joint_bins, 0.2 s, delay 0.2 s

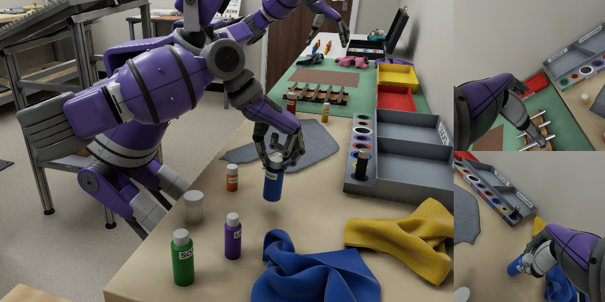R joints 134 99 -77 135 -93 74 -152, 401 -328 117, 0 -1 -100, 99 17 0, 19, tips 15 30 124, 24 63 125, 6 64 125, -10 42 56. L joints 123 77 -47 113 85 -98 33, 466 348 227, 0 0 -100, -100 0 0, 96, tips 15 12 123, 21 -106 124, 4 -106 125, -12 -107 122. Torso joints 295. Base. Camera 473 -967 455, -23 86 -45, 97 26 0

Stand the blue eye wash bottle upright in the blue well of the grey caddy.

127 105 123 130 114 131 154 8 128 128 128 128 128 128 128 128 128 128 128 128 124 130 127 130 127 131 128 255 128 128 128 128 128 128 128 128 128 128 128 128 132 128 128 128
